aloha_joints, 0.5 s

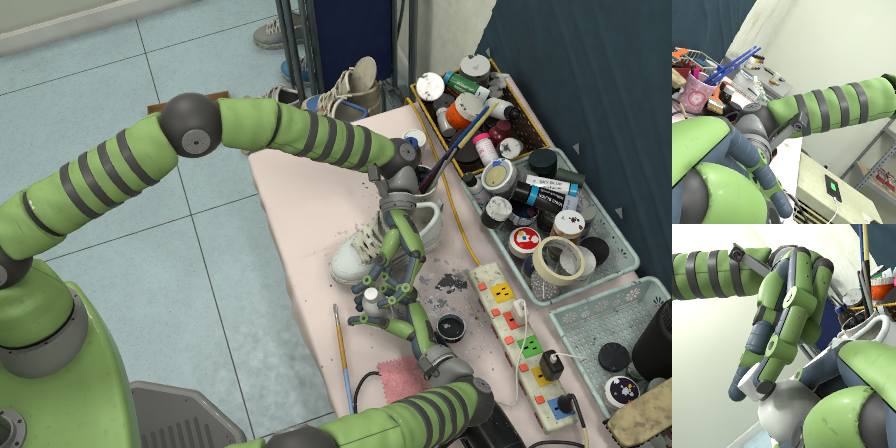R joints 4 67 1 71 -124 -81 119, 612 -7 875, -75 59 -30, 58 80 14, 17, tips 15 30 148, 23 66 143, 6 58 143. L joints -3 65 -4 61 -125 -87 127, 639 -4 939, -78 -51 -38, -51 85 -10, 22, tips 16 -14 146, 15 -67 144, 6 -35 79. Torso joints 415. Camera 470 -564 2106, 11 52 -85, 94 -32 -7
[-0.054, 1.136, -0.070, 1.062, -2.176, -1.519, 2.224, 0.19, 0.016, -0.014, 0.146, 0.015, -0.067, 0.144, 0.006, -0.035, 0.079, 0.066, 1.162, 0.017, 1.236, -2.162, -1.408, 2.074, 0.14, 0.015, 0.030, 0.148, 0.023, 0.066, 0.143, 0.006, 0.058, 0.143, 0.415]

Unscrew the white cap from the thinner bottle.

[-0.054, 1.136, -0.070, 1.062, -2.176, -1.519, 2.223, 0.12, 0.015, -0.016, 0.147, 0.015, -0.056, 0.144, 0.007, -0.033, 0.081, 0.069, 1.192, 0.017, 1.223, -2.135, -1.458, 2.183, 0.01, 0.019, 0.054, 0.144, 0.021, 0.046, 0.138, 0.006, 0.057, 0.143, 0.415]
